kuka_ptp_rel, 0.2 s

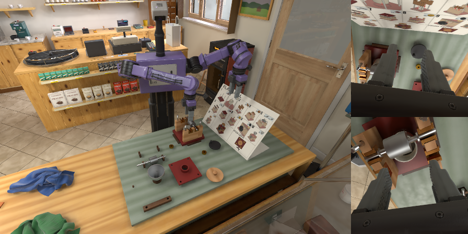R joints 113 -4 72 76 90 93 -47, 457 113 188, 1 0 -100, 100 5 1, 58. L joints 150 59 43 96 -22 -118 -10, 480 362 323, 0 0 -100, 97 25 0, 38. Torso joints 793. Base. Camera 1300 -119 816, -79 14 -59, 18 98 -1

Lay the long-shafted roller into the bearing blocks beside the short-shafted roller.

R: PTP_REL {A1 -0.11, A2 4.56, A3 -2.32, A4 0.16, A5 0.28, A6 -0.49, A7 6.85}
L: PTP_REL {A1 0.10, A2 0.10, A3 -0.03, A4 -0.03, A5 0.06, A6 -0.13, A7 -0.02}
